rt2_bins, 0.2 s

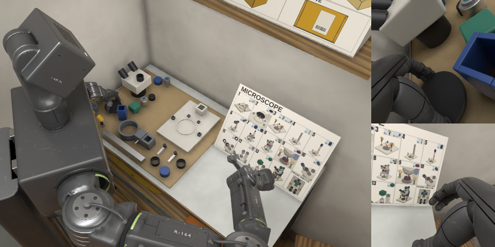R 550 -92 270, 0 31 -95, 100 -1 0, 55, tips 13 6 104, 20 73 105, 5 73 106, -8 34 55, -18 32 50. L 207 606 22, -1 0 -100, -71 -71 1, 75, tips 12 5 105, 20 -84 106, 5 -82 105, -8 -34 54, -18 -33 49. Base. Camera 149 -554 1278, 21 59 -78, 94 -34 0

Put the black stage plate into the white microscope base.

0 128 128 128 128 128 128 82 128 128 128 128 128 128 128 128 128 128 128 128 128 128 128 128 128 129 128 128 128 68 128 125 128 128 130 128 128 129 127 128 128 127 128 128 127 128 128 128
